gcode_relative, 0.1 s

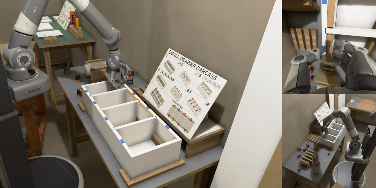R 503 -243 157, 17 -5 -98, -94 28 -17, 31, tips 0 -29 176, 30 25 178, 0 25 178, -30 25 178. Base. Camera -378 -1221 835, 64 58 -50, 69 -72 5

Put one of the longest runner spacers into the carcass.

G91 G1 X-0.1 Y0.1 Z6.9 A0.1 B0.6 C0.0 S31.7
